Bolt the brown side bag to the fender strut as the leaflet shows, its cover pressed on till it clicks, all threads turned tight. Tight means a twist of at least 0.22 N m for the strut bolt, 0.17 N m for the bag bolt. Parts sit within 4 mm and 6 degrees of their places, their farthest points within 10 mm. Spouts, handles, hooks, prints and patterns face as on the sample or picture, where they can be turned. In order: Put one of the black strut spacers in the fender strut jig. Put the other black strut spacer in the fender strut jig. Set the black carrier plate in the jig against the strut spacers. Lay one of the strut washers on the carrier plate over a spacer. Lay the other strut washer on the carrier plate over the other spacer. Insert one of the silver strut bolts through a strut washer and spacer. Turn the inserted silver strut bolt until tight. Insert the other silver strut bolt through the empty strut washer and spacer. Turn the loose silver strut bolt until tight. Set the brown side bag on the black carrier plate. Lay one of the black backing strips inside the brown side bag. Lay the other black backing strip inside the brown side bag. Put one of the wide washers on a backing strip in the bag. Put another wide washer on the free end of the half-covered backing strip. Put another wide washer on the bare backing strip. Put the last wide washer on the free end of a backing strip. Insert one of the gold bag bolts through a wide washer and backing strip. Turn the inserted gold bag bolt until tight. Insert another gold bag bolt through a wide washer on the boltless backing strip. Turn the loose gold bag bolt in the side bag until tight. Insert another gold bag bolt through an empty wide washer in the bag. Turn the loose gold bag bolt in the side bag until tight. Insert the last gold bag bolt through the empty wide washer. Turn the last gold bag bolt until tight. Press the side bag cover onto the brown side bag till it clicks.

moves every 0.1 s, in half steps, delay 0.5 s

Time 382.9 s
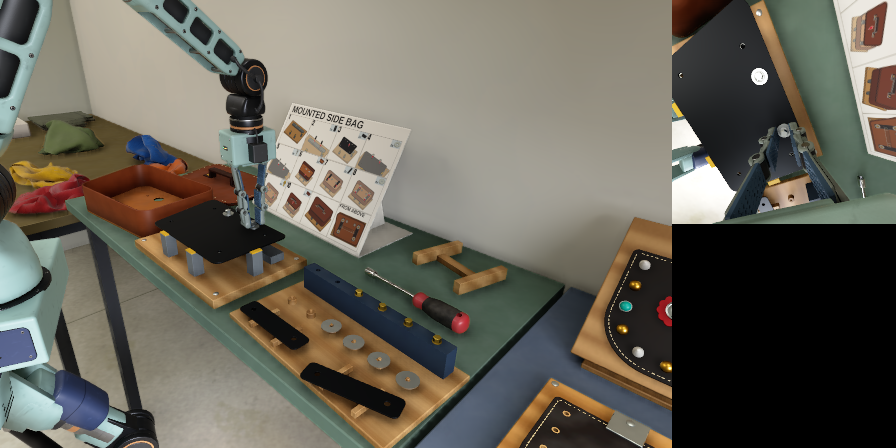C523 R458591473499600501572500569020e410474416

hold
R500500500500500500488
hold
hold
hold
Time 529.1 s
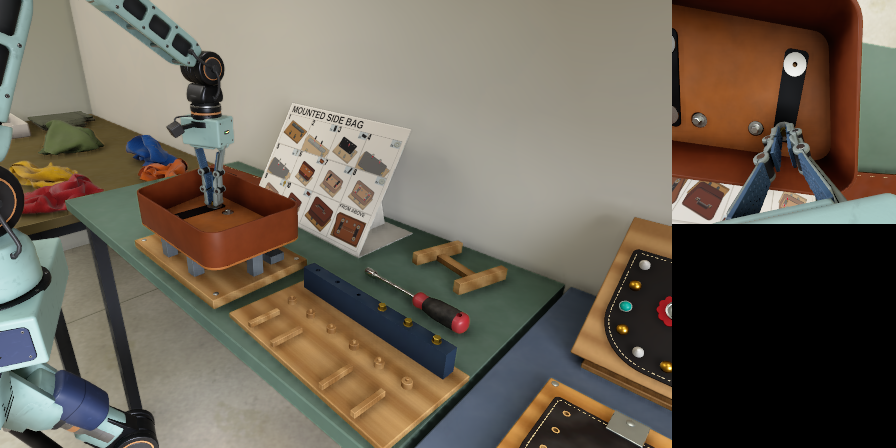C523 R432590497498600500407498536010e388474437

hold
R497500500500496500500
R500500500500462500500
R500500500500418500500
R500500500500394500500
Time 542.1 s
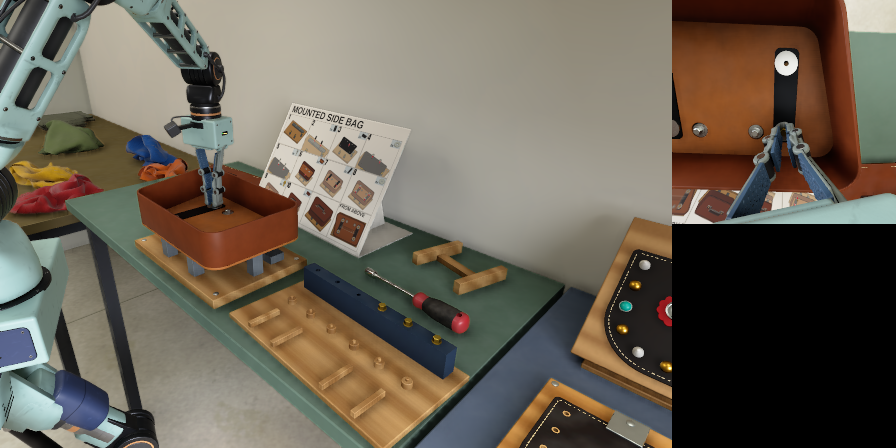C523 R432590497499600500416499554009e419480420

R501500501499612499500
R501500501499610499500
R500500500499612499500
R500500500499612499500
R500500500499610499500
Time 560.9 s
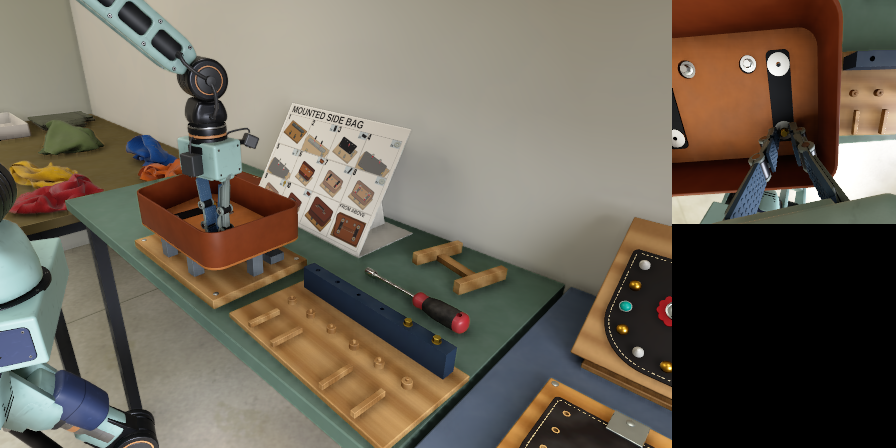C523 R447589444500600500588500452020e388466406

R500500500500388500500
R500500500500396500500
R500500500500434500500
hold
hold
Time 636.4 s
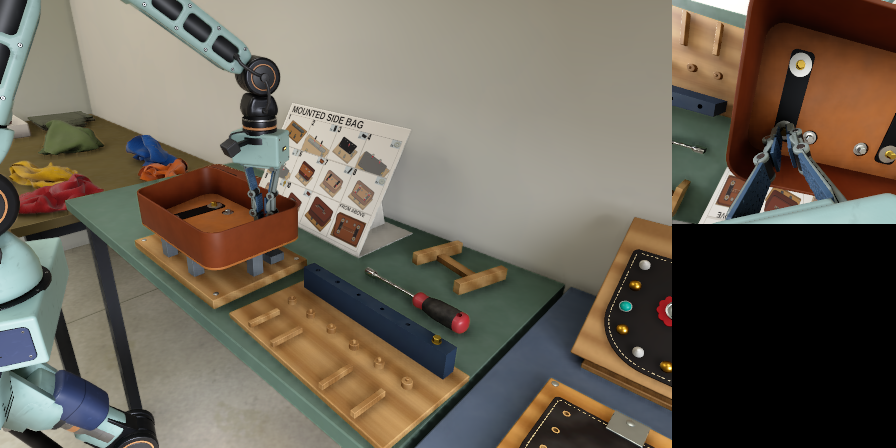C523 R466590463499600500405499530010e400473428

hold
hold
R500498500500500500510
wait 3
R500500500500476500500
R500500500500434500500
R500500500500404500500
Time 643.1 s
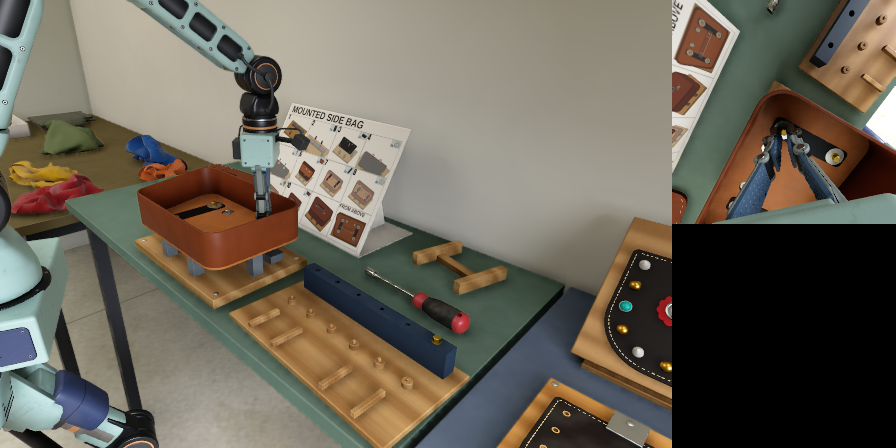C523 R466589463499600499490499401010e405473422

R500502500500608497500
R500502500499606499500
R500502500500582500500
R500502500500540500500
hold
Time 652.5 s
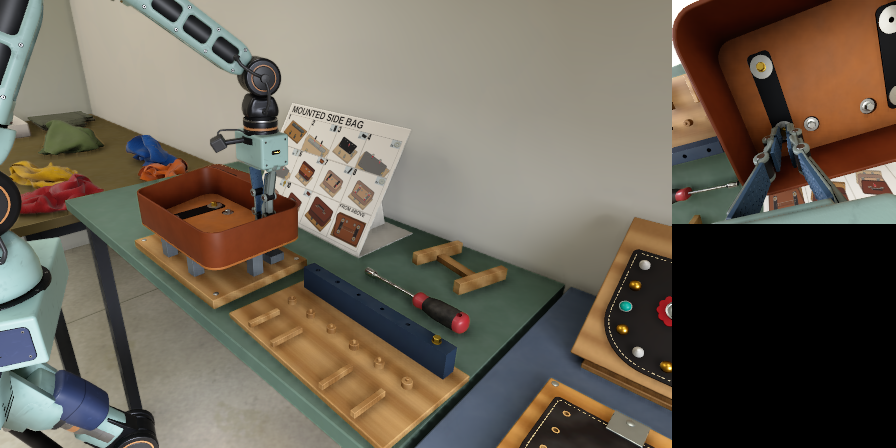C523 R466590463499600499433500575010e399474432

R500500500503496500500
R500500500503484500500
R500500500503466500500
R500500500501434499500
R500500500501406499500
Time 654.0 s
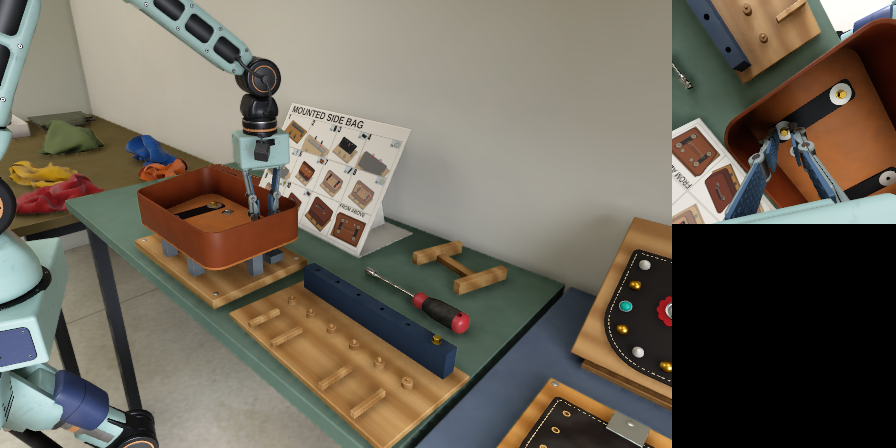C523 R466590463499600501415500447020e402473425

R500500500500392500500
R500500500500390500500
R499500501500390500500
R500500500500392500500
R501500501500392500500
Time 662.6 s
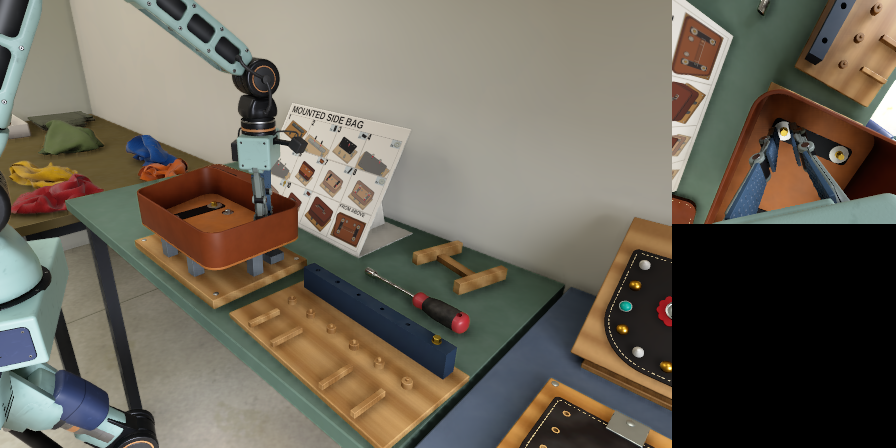C523 R466590463500600500502500400020e405473421

R500500500500390500500
R500500500500390500500
R500500500499390501500
R500500500499390501500
R500500500500390500500
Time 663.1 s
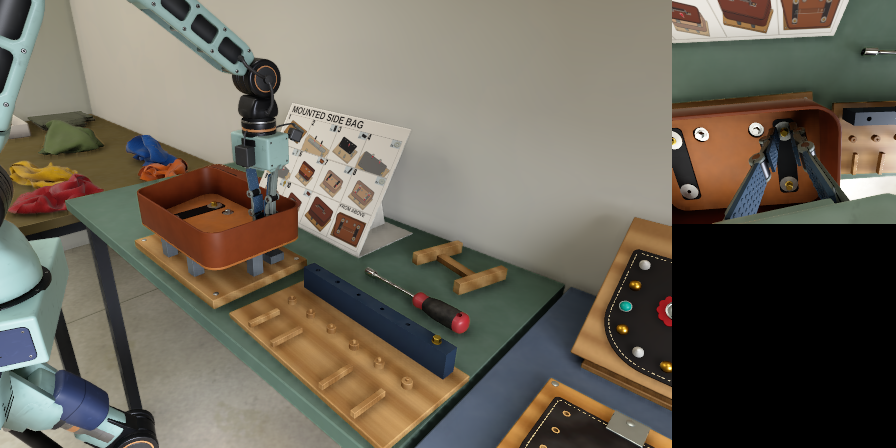C523 R466590463500600500588500452020e408473417

R500500500500390500500
R500500500500388500500
R500500500500390500500
R500500500500390500500
R500500500500390500500
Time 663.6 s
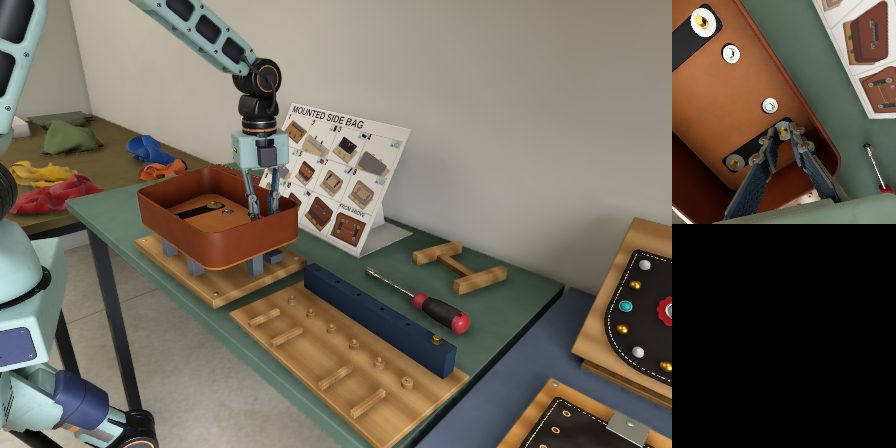C523 R466590463500600500585500552020e411474413

R500500500501392501500e521510473
R500500500500396500500
R500500500500436500500
hold
R500500500
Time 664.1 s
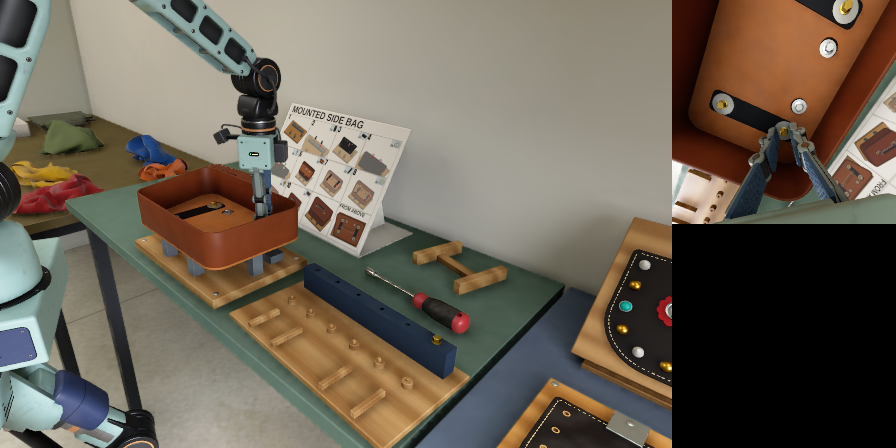C523 R466590463500600500497500600020e414474408

R501500499500500500500
R500500500
R500500500500500500480
hold
hold
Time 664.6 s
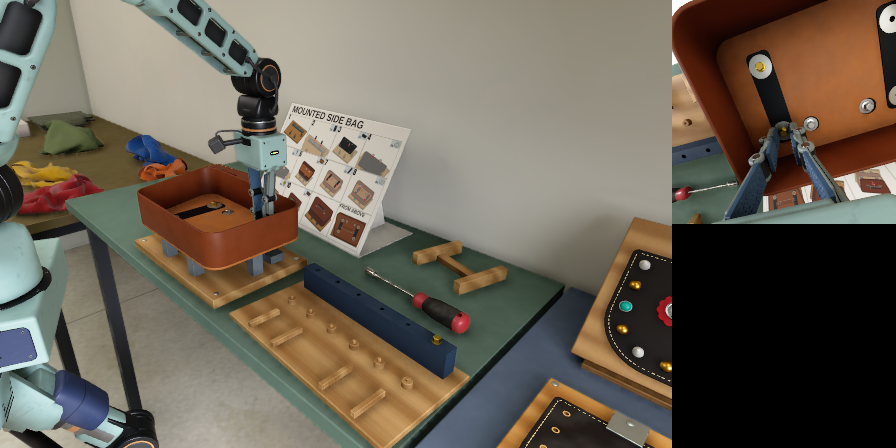C523 R466590463500600500433500575020e418476404

hold
hold
hold
R500500500500508500500
R500500500500546500500
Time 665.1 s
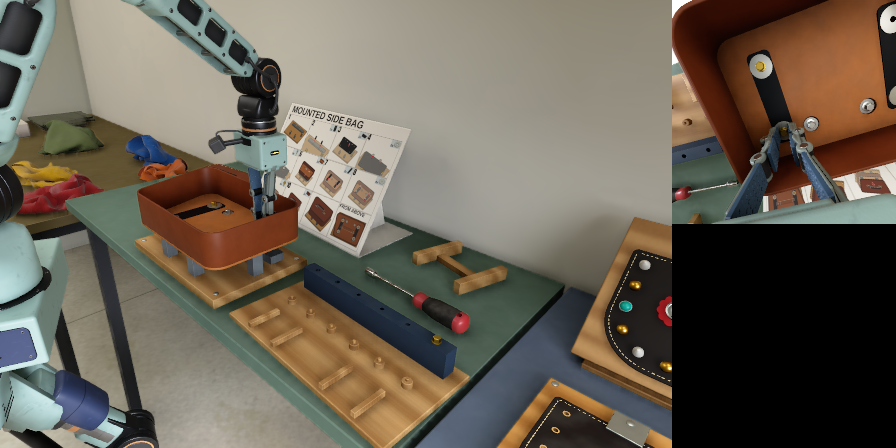C523 R466590463500600500433500574012e418476404

R500500500500588500500
R499500501500606500500
R499500501500610500500
R499500501500612500500
R500500500500610500500
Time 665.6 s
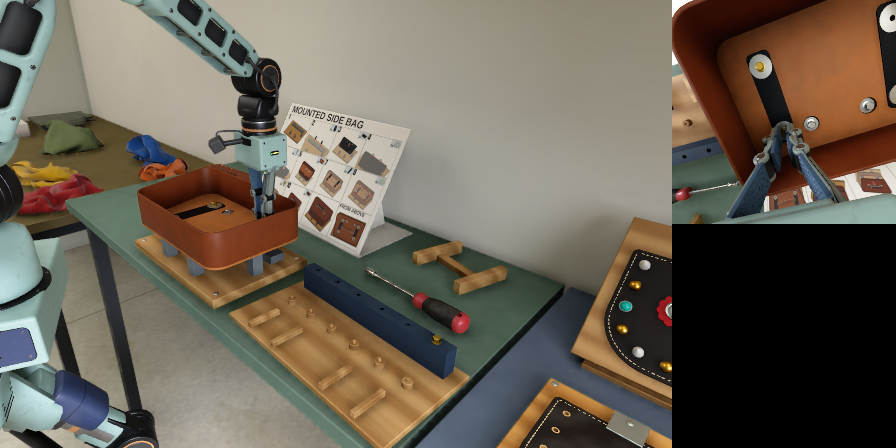C523 R466590463500600500435500576009e418476404

R500500500500610500500
R500500500500610500500
R499500501500610500500
R499500501500610500500
R500502500500610500500
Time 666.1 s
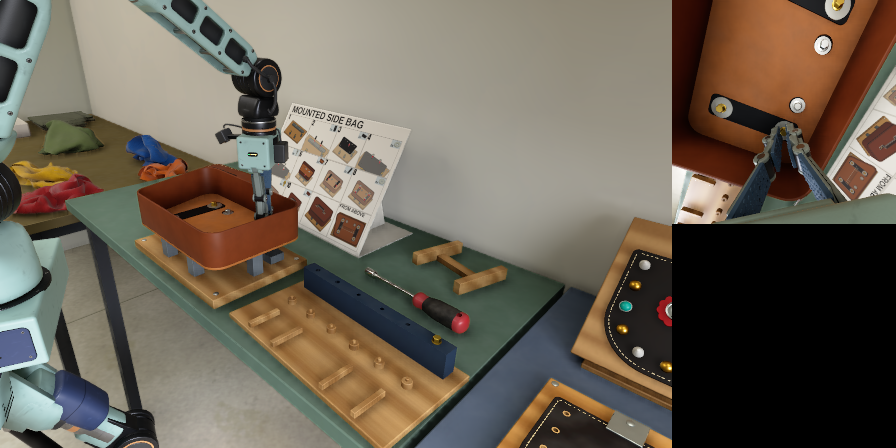C523 R466590463500600500524500597009e414474409

R500502500500610500500
R500502500501610499500
R500502500501610499500
R500502500500610500500
R500502500500612500500
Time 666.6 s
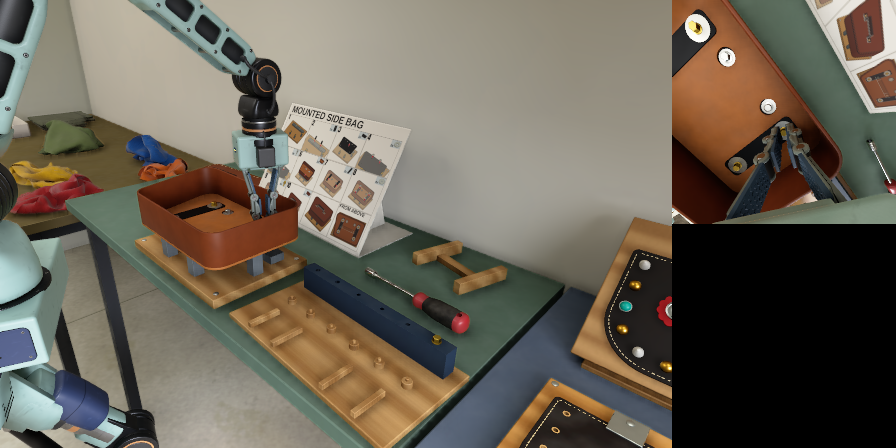C523 R466590463500600500593500537009e410473414

R500502500500612500500
R500502500501610501500
R500502500501610501500
R500502500500612500500
R500502500500610500500
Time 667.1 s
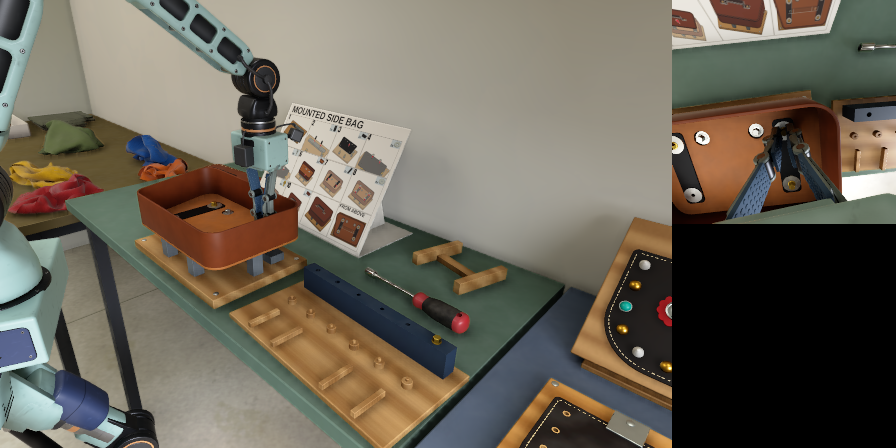C523 R466590463500600500572500431009e407473418

R500502500500610500500
R500502500500610500500
R500502500500610500500
R500502500500610500500
R500502500500612500500
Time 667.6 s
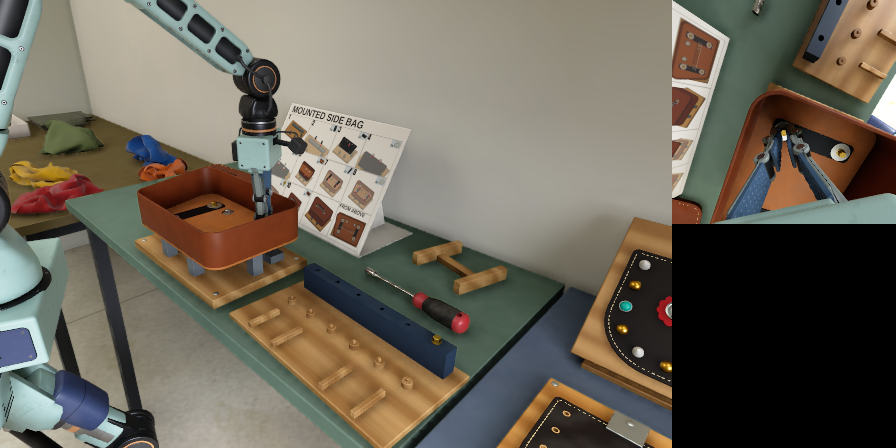C523 R466590463500600501476500403009e405473421

R500502500500612500500
R500500500500486500500
hold
hold
hold
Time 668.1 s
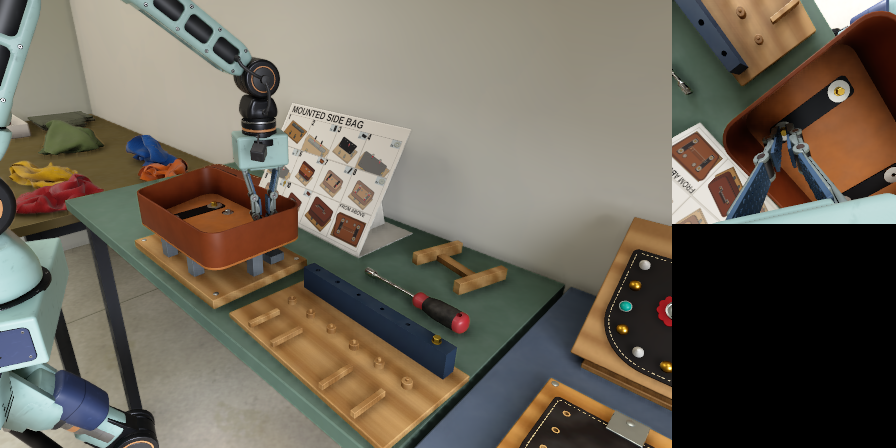C523 R466590463500600500404500471010e402473425

hold
R500500500500500500510
hold
hold
hold
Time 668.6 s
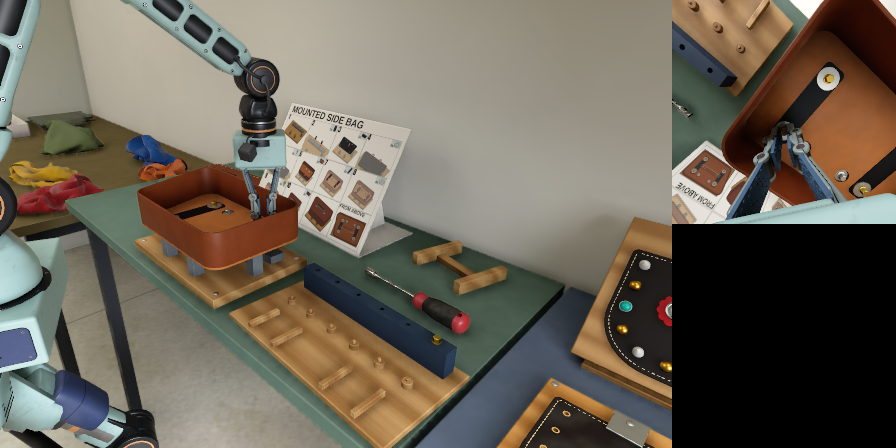C523 R466590463500600501401500484010e402473426

R500500500500496500500
R500500500500458500500
R500498500500416500500
R500498500500394500500
R500498500500394500500
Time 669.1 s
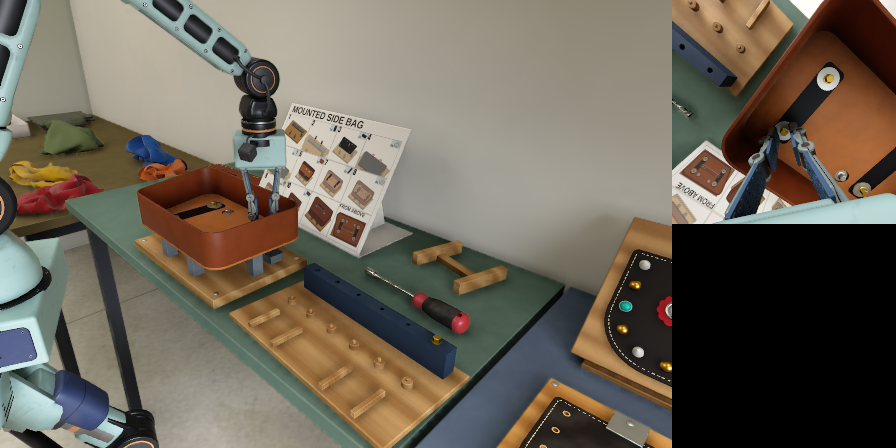C523 R466590463500600501401500484020e402473426

R500500500500432500500
R500500500500474500500
hold
hold
R500480500500498500500
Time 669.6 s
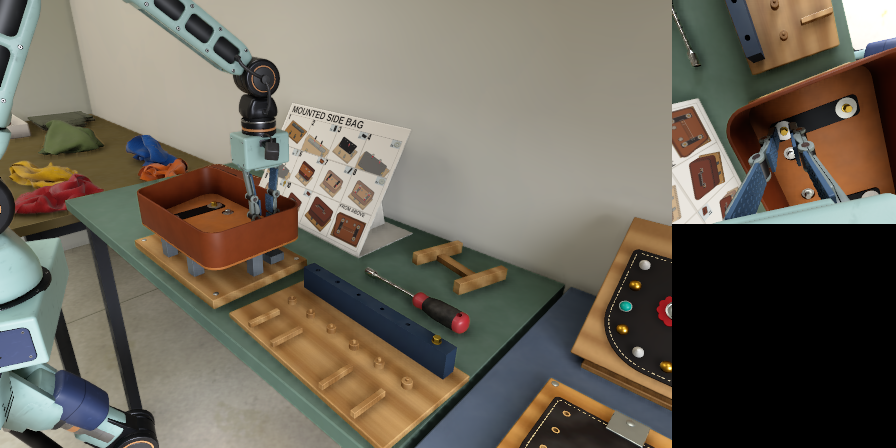C523 R466590463500600501422500437020e403473424

R501456499500494500500
R506434494500488500500
R513424487500480500500
R527432473499476501500
R541450456499476501500
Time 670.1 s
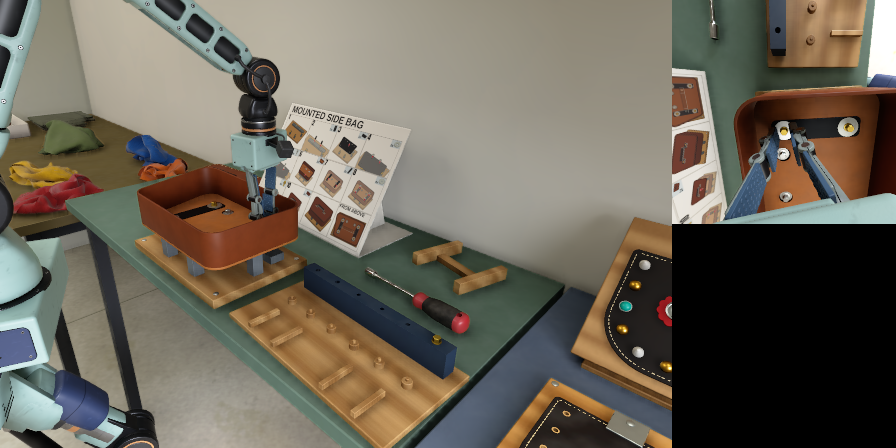C523 R466590463500600500446500416020e404473423

R557472439500474500500
R570488426500472500500
R574498421499470501500
R576500423500470500500
R574500421500470500500
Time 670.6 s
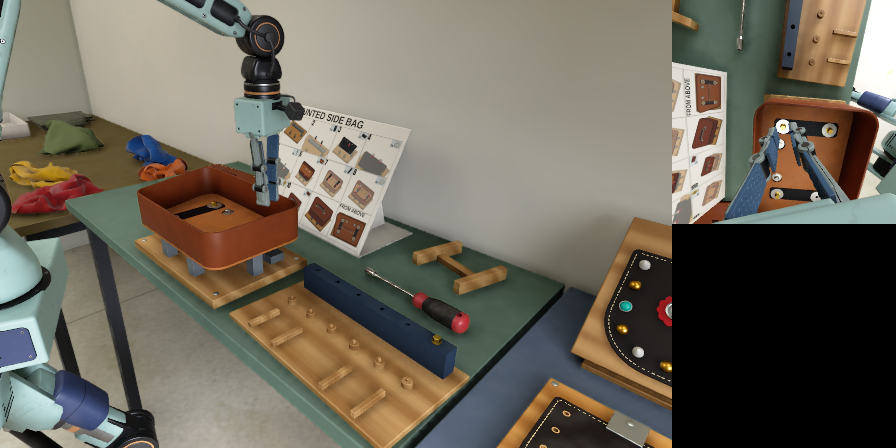C523 R469573460500600500458500409020e399470417

R574500419499470499500
R576502420499470499500
R576502420499468499500
R574500421499468499500
R573500423499470499500
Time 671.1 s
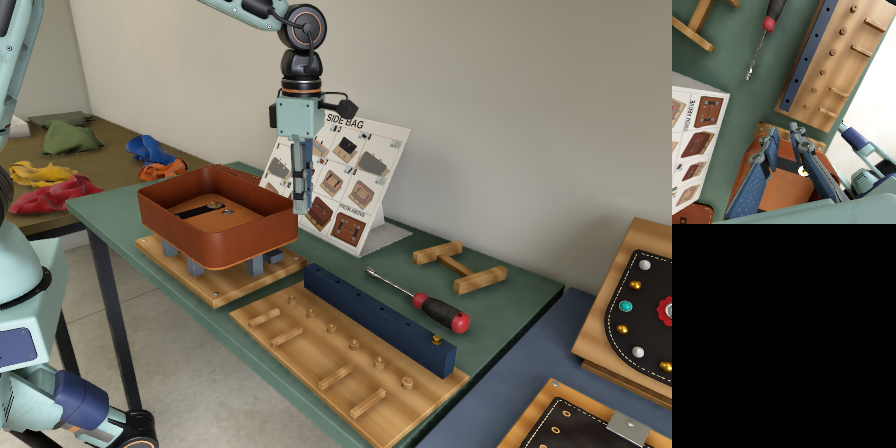C523 R489569439499600501486501401020e408473414

R573500420500470500500
R576502420500470500500
R574502421499470499500
R571502424499470499500
R571508424500470497500
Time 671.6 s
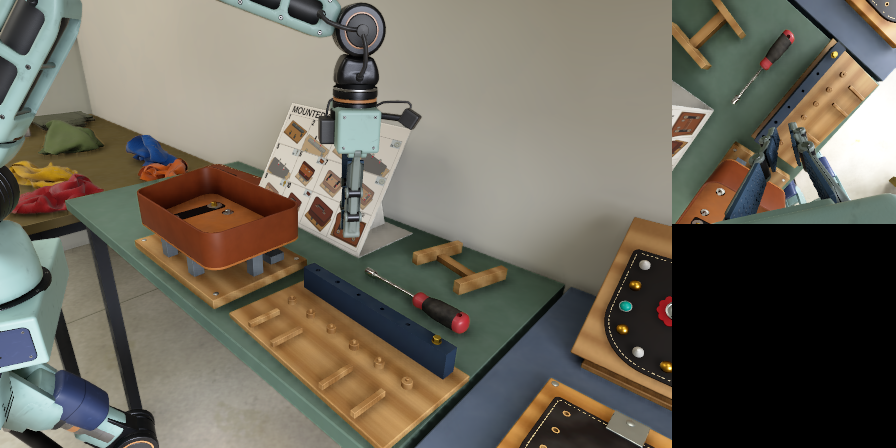C523 R510569417499600500516501401020e423480409

R564520431500472497500
R549536447499476499500
R534552469499480499500
R515568487499478499500
R504578496499478499500
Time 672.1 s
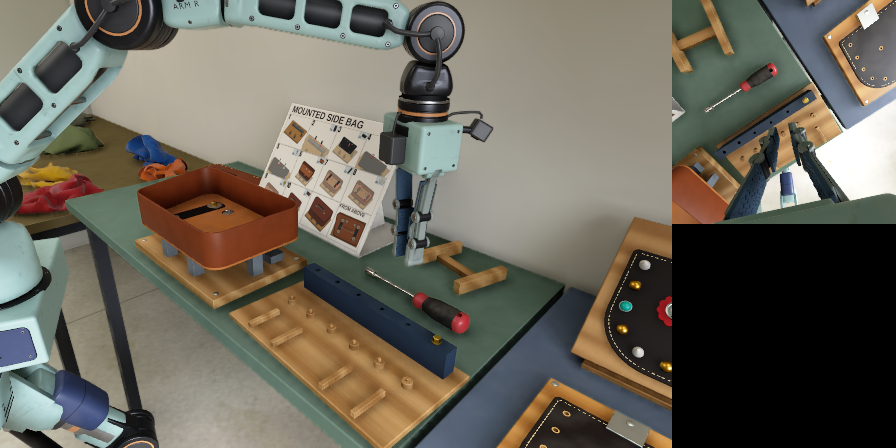C523 R528569398499600500540501409020e441495400

R500568500500486500500
R500548500
R500522500
R500506500
R501498501500500497500
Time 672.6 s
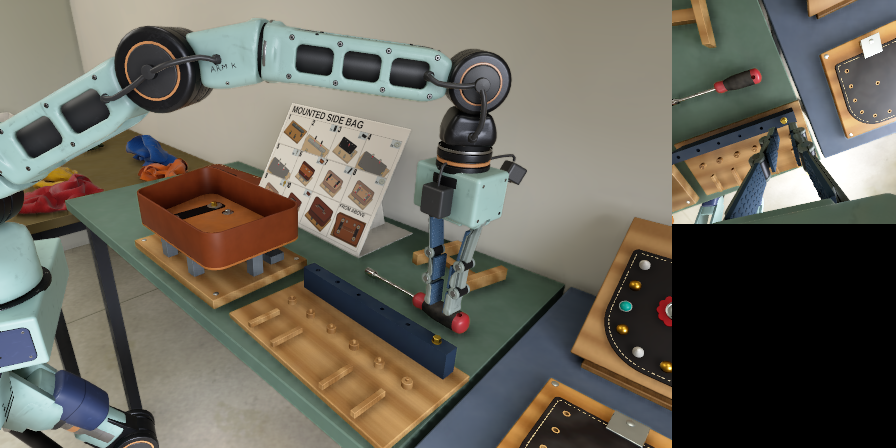C523 R539583386499600500562501422020e452510393

hold
hold
R500510500
R500520500501498501500
R500520500
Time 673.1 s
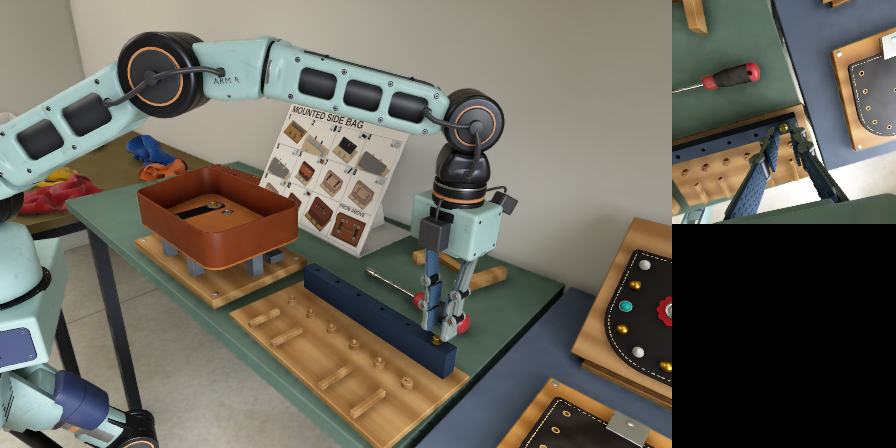C523 R539592385499600500565501424020e453512393

R500514500
R499508501
hold
hold
hold
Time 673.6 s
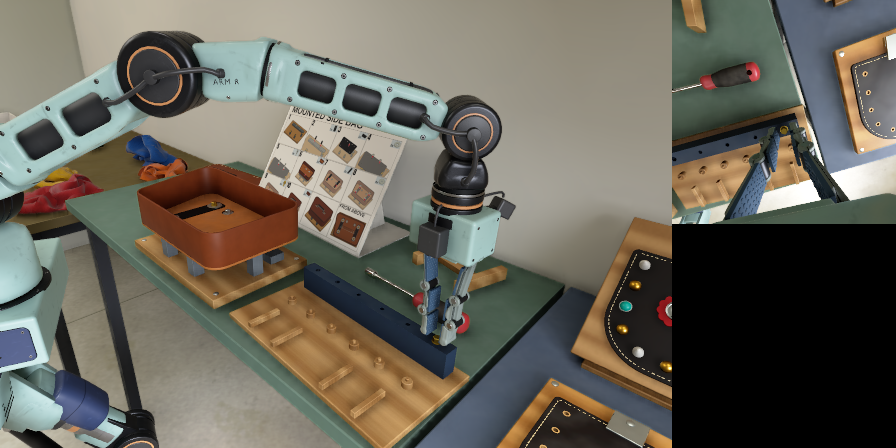C523 R539595386500600501566501425020e453512393

R500500500500500500480
hold
hold
hold
hold
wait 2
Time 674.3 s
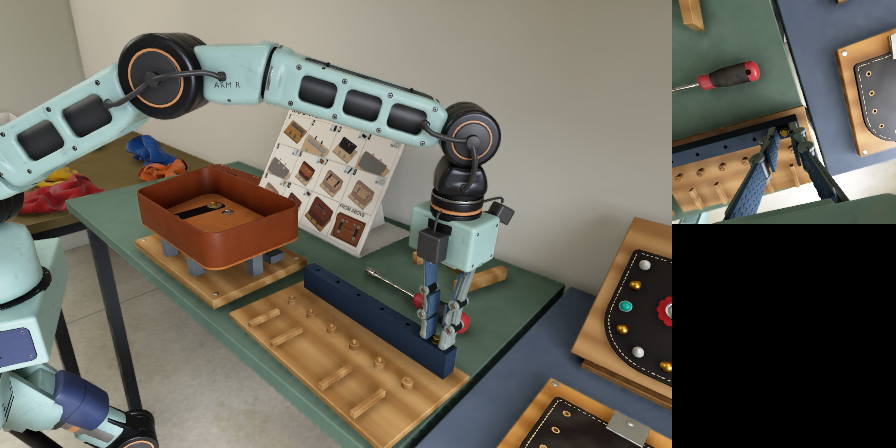C523 R539596386500600501566501425020e453512393

hold
R500480500
R500456500500498500500
R500430500501490499500
R497412500500480500500
R493404504500476500500
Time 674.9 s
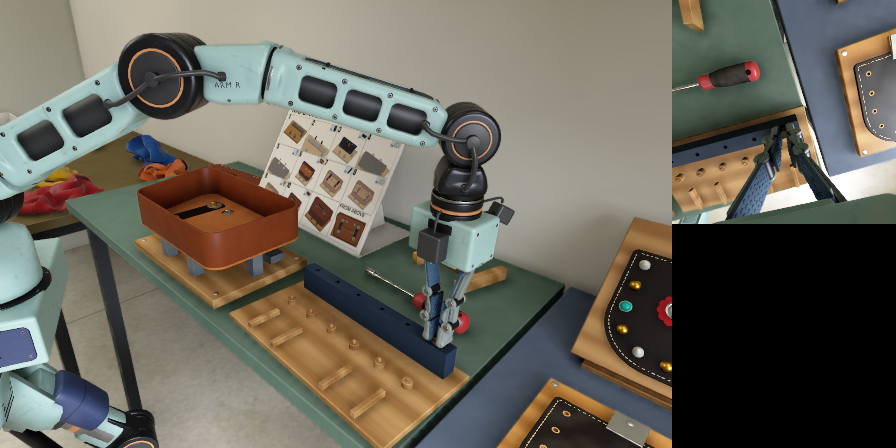C523 R539596386500600501566501425009e453512392

R485408513500472500500
R468424524500472503500
R449446537500474503500
R433472549499474501500
R420486559500470500500
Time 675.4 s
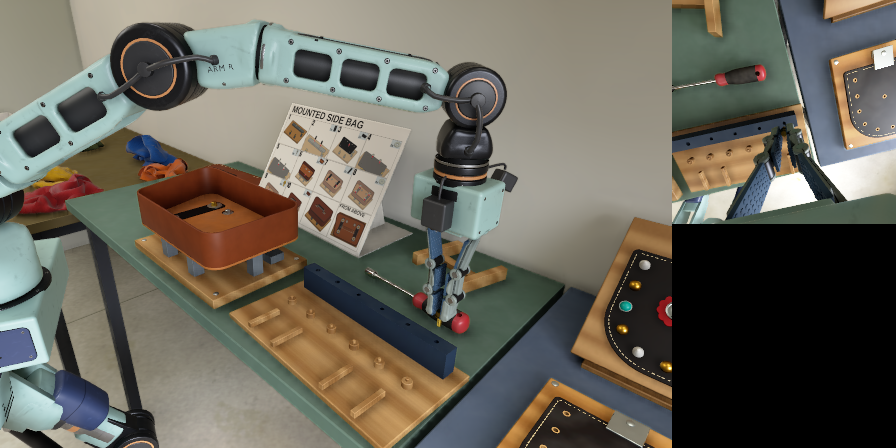C523 R539582386500600501572501430009e451509392

R413496566501468501500
R412500565501468501500
R410502566500468503500
R412500565500468503500
R413500566500468503500
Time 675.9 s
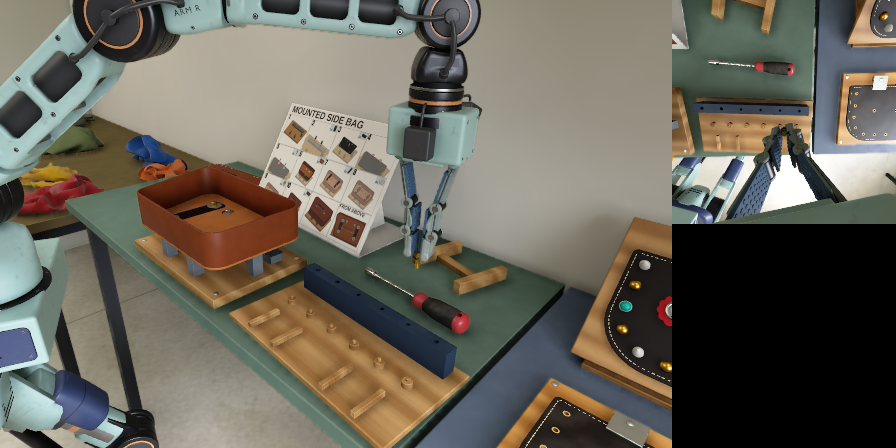C523 R528565394500600501587500451009e440494395

R412500565500468503500
R410498566501468501500
R412498565501468501500
R412500565500468503500
R412500565500468503500
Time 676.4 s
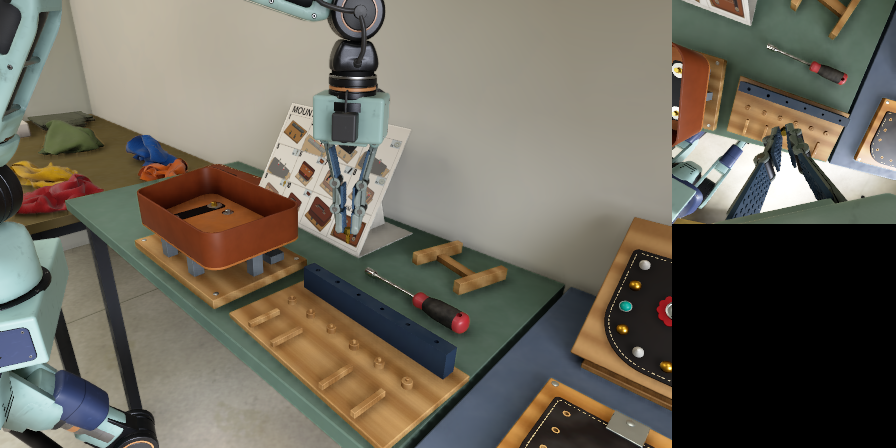C523 R504564412500600500598500480009e419477400

R414500565500470503500
R412500565501470501500
R413500566501468501500
R412498565500468503500
R414500565500468503500
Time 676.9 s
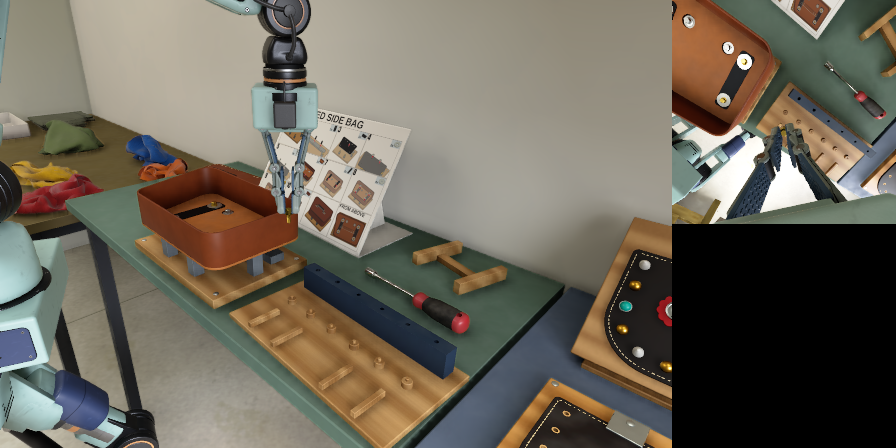C523 R480564429500600500599500510009e400468403

R413500566501468501500
R414498565500468500500
R413500563501468501500
R412500565500468503500
R413500566500468503500
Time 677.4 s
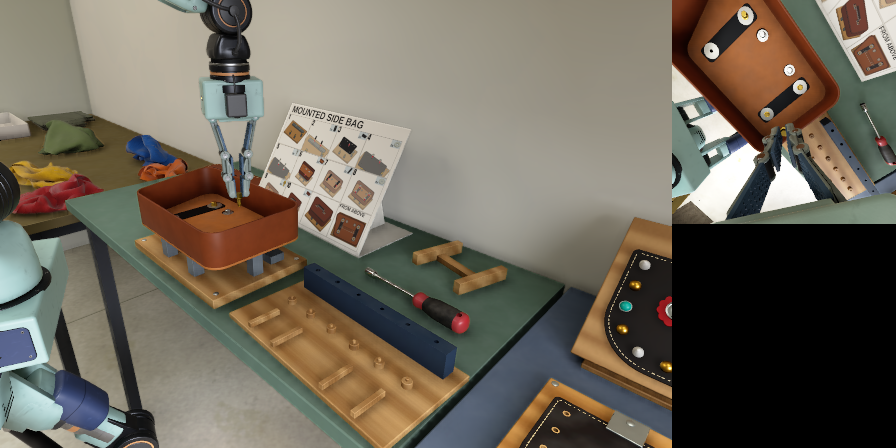C523 R456564447499600499592501539009e385465404

R417508562501470501500
R421518557501470501500
R440532544501474501500
R462546530501478501500
R485564513501480501500
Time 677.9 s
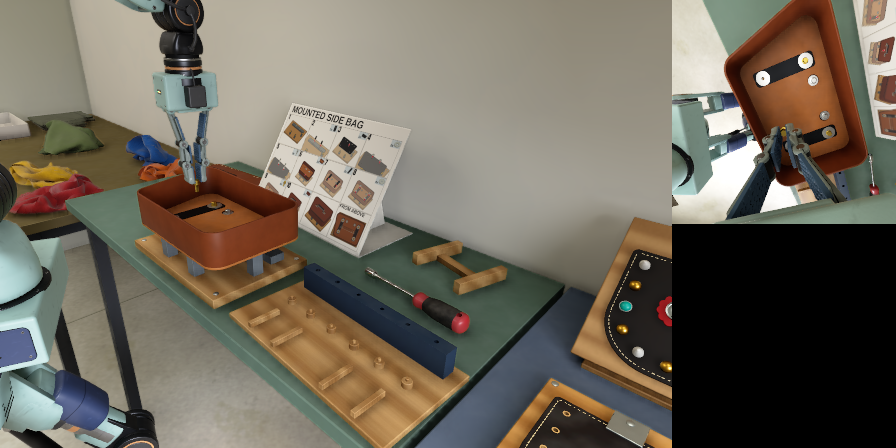C523 R431564464499600499576501565009e376464404

R496574504501478501500
R500562500501486501500
R500542500
R500518500
hold
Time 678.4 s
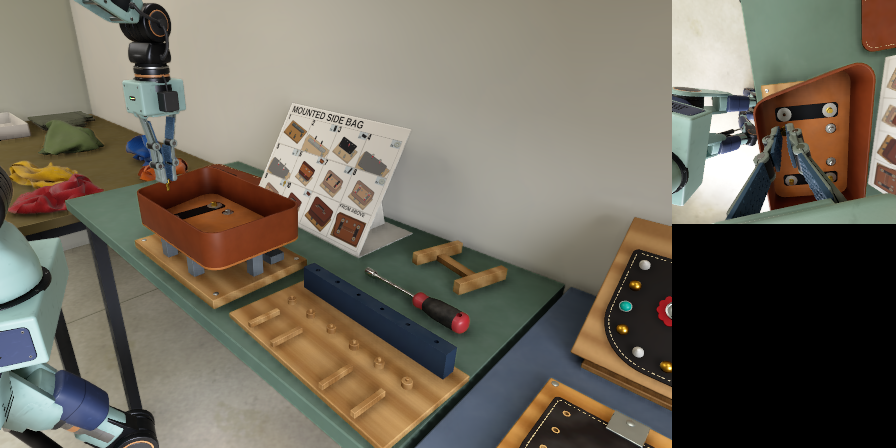C523 R413571478499600498557502582009e378465407

R501500499
hold
hold
hold
R500502500499500496500
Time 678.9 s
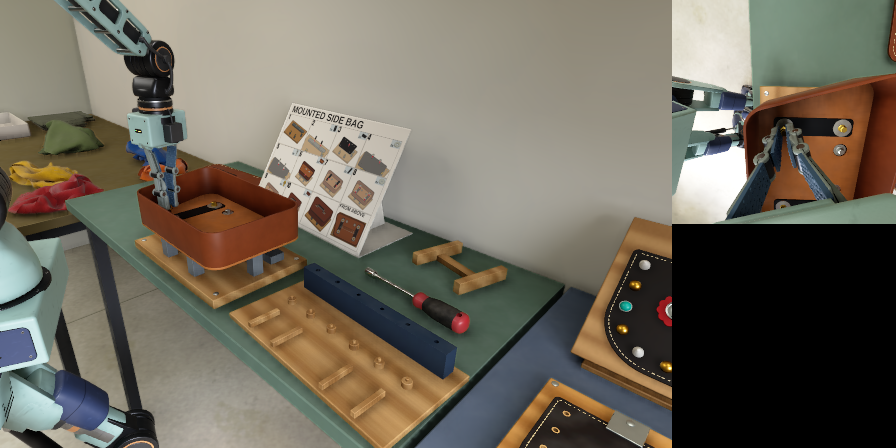C523 R412585478499600499548502588009e385466411

R499504501497500492500
R497506503498500490500
R500506503499500493500
R500506500
R499510501
R500510500
R500510500
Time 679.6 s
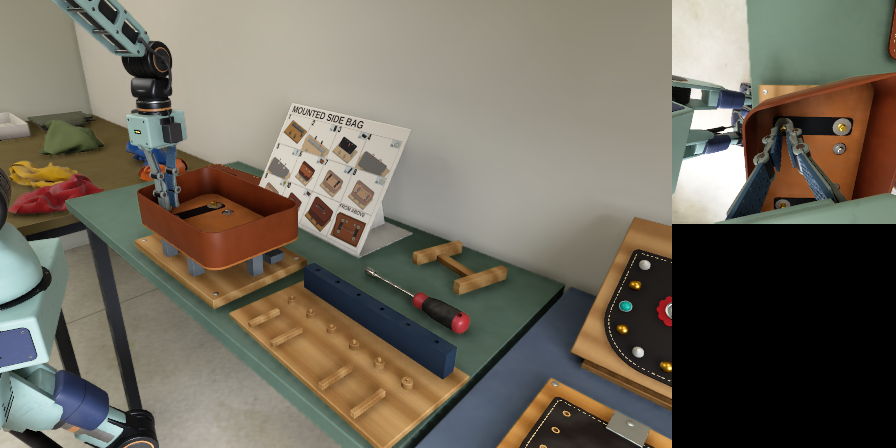C523 R413585478501600498548501588009e385466411

R500508500
R501506501501500499500
R500500500500500500500
hold
hold
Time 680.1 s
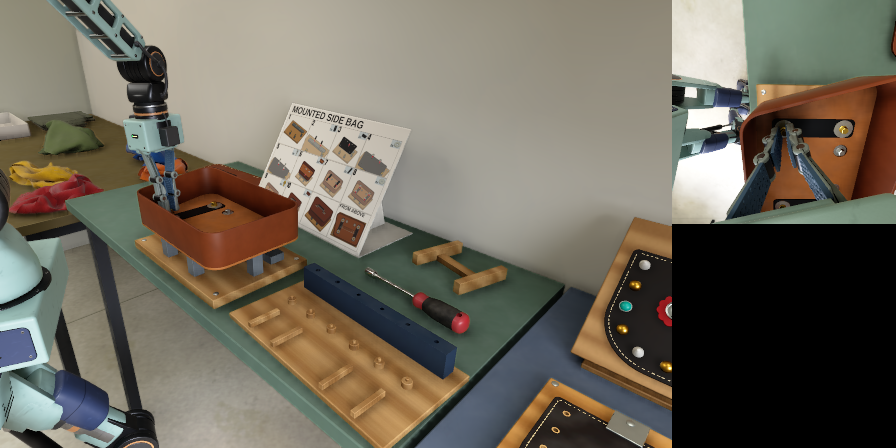C523 R412587478505600497548500588009e386466413

hold
hold
hold
hold
R500502500501500499500
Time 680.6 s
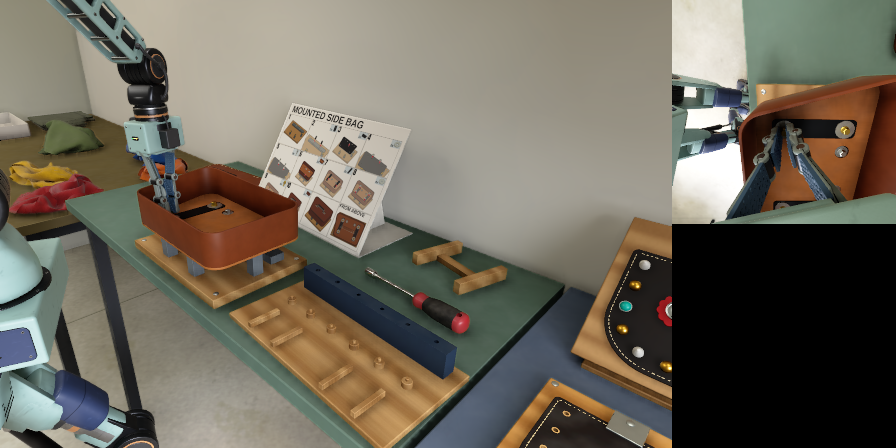C523 R412588478505600497548501588009e387466413

hold
R500500500500500500500
hold
hold
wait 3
R500500500500500500510
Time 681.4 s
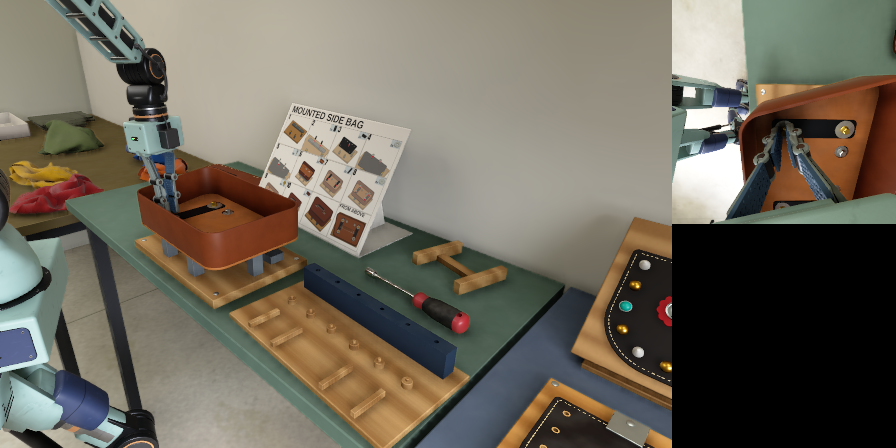C523 R412588478505600497548500588009e386466413

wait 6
R500500500503500503500
R503500500504500507500
R504500499504500507500
R501500499503500506500
R499500499501500504500
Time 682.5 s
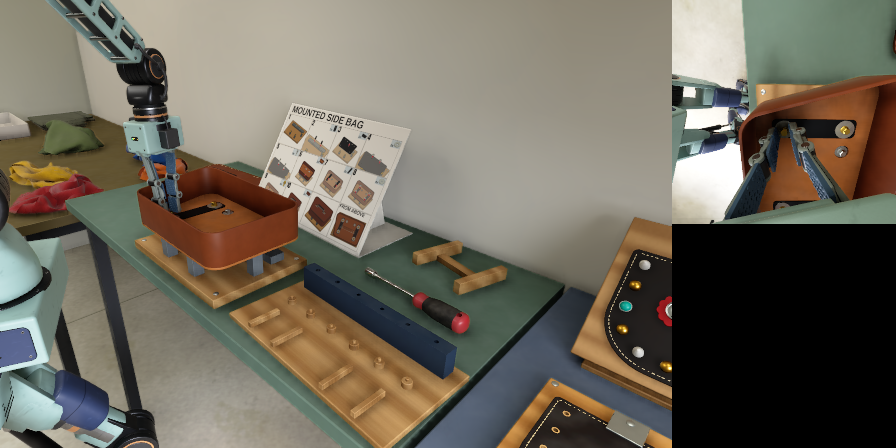C523 R412588478505600497548500588020e386466413

hold
hold
R501502501
R501504501
hold
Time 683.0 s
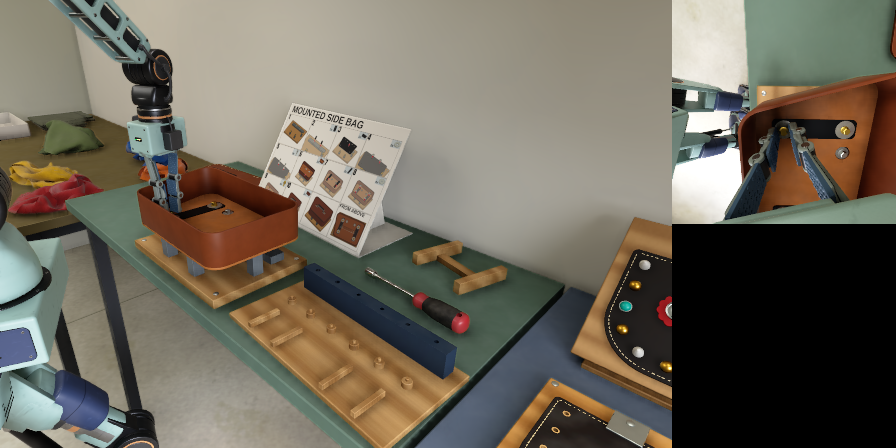C523 R413588478500600500548500588020e386466412

hold
hold
R500500500500500500488
hold
hold
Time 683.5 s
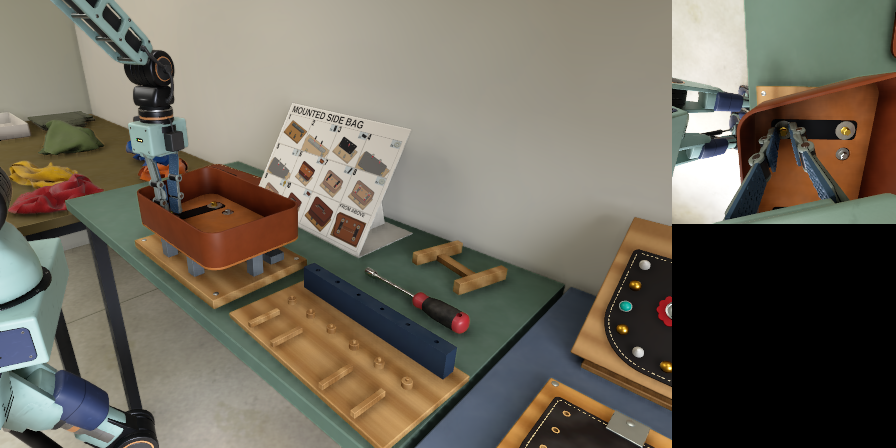C523 R413589478499600500548500588020e387466412

hold
R501500501500524500500
R501500501500566500500
R501500501500594500500
R500500500500606500500
R500500500500606500500
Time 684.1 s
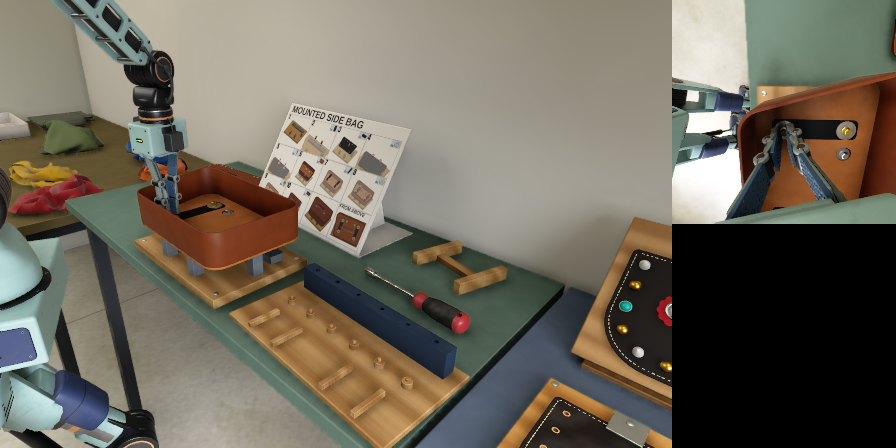C523 R413589478499600500548500588010e387466412

R501500501500604500500
R501500501500606500500
R501500501500606500500
R500500500500606500500
R500500500500606500500
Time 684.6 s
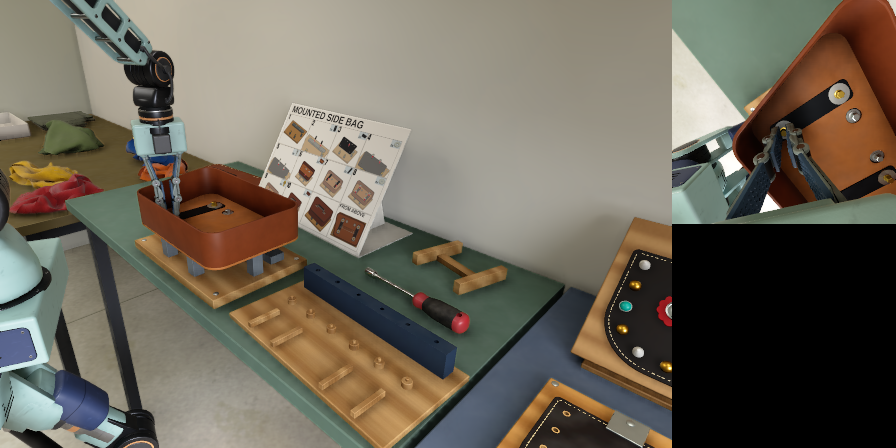C523 R413589478499600500594501534010e386466413

R500500500500606500500
R500500500500606500500
R500500500500604500500
R500500500500608500500
R500500500500606500500
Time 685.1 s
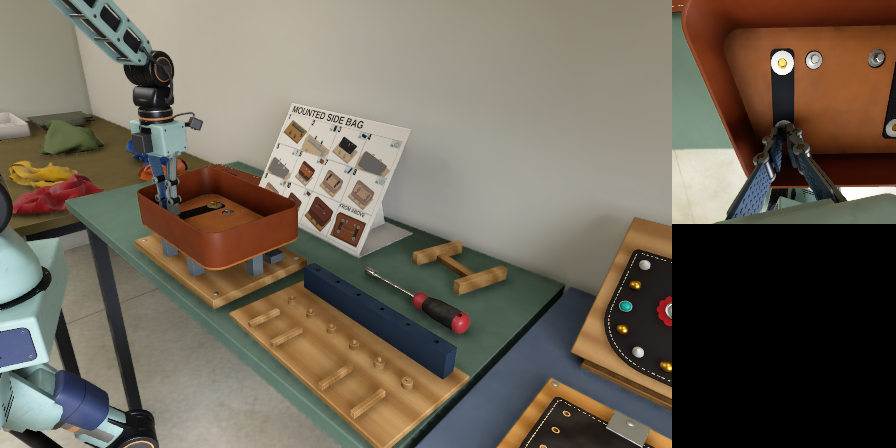C523 R413589478500600500580500441010e385466413

R501500501501606501500
R501500501501604501500
R501500501500606500500
R500500500500584500500
R500500500500540500500
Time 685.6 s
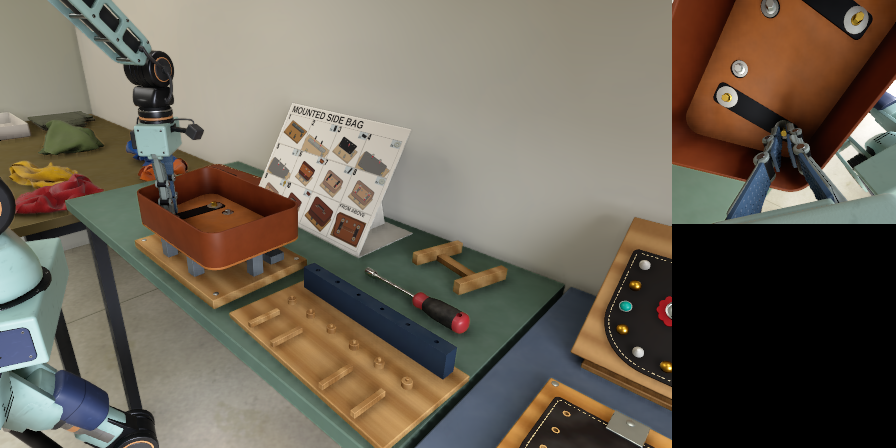C523 R413589478500600500504500400010e385466414

hold
hold
R501500501500498500510
hold
hold
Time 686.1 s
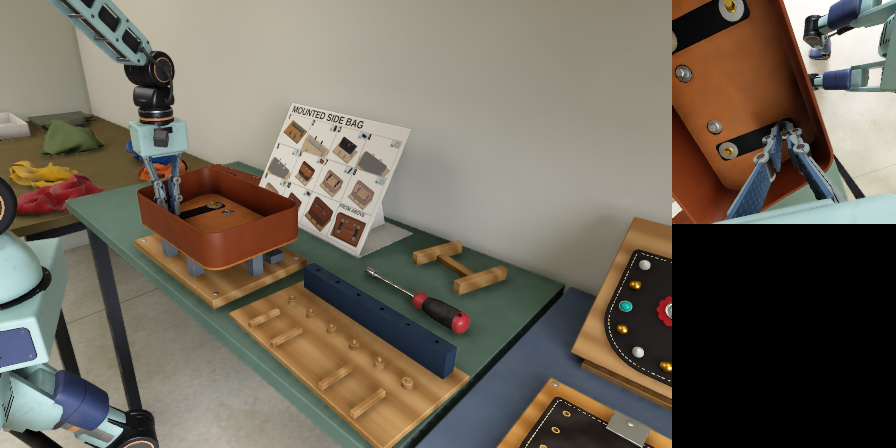C523 R413589478499600501420500440010e384466414

hold
R499500499500494500500
R499500499500454500500
R500500500500412500500
R500500500500392500500
